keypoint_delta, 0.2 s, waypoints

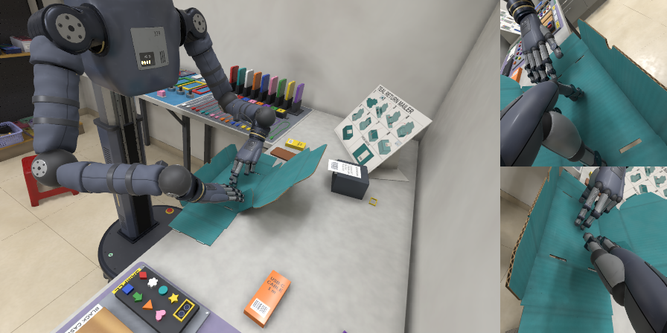R -52 557 562, 7 100 7, 69 -9 72, 30, tips 55 104 74, 27 143 97, 4 153 102, -17 145 98, -40 122 85. L 33 550 753, 0 100 -3, 47 3 88, 96, tips 15 12 123, 24 -106 124, 6 -107 125, -10 -40 66, -21 -39 60. Base. Camera 1414, 7 56 83, 99 -12 0

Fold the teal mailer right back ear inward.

R433500461483500501493502505t500500500i500500500m500500500r499500499l500500500 L501510500497496502503503514t500497501i500500500m501510502r500500499l500500500 B500500500
